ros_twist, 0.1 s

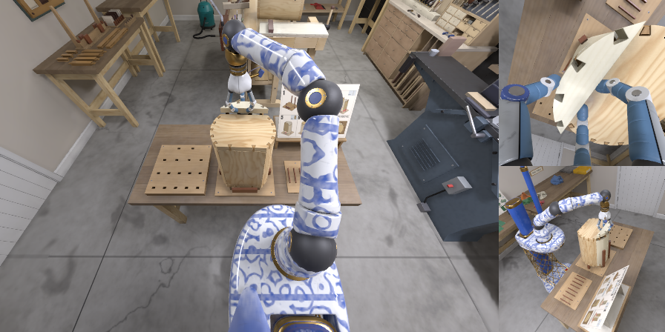R 589 182 400, 2 -5 -100, -100 2 -2, 50, tips 0 -41 147, 24 16 145, -24 15 145. Base. Head 0 58. Camera 9 151 860, 53 0 -85, 0 -100 0

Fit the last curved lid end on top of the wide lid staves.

twist: {linear: {x: -0.010, y: 0.000, z: -0.010}, angular: {x: 0.00, y: 0.00, z: 0.00}}
gripper: {position: 0.034}
thumb: {thumb_x: 0.000, thumb_y: 0.000, thumb_z: 0.000}
index: {index_x: 0.000, index_y: 0.000, index_z: 0.000}
middle: {middle_x: 0.000, middle_y: 0.000, middle_z: 0.000}
cmd_vel: {linear: {x: 0.000, y: 0.000}, angular: {z: 0.00}}
head: {pan: 0.00, tilt: 0.00}
